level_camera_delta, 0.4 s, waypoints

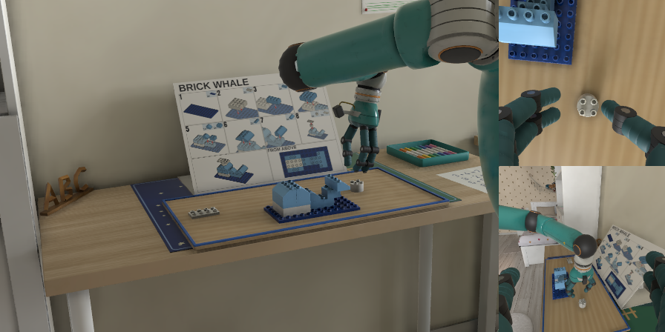R 508 107 1464, -99 12 -8, -9 -6 99, 126, tips 0 -75 146, 12 74 147, -12 74 147. L 228 405 1435, -21 97 -9, -36 1 93, 42, tips 0 29 145, 12 -30 146, -12 -30 146. Base. Camera 1228, -1 27 96, 100 5 0

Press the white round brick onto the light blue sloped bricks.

R500500500 L508519514501500500498t500501501i500501500m500502500 B501501500
